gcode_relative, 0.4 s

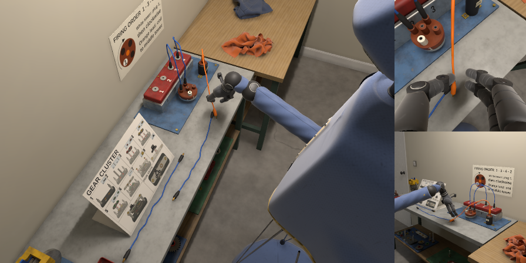R 768 -279 871, 43 -13 -89, -40 -91 -6, 21, tips 0 -22 177, 15 21 178, -15 21 178. Base. Camera 2 592 2148, 43 -41 -80, -69 -72 -1

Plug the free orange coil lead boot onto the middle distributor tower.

G91 G1 X-14.9 Y26.9 Z-7.2 A1.8 B9.9 C-5.9 S21.1
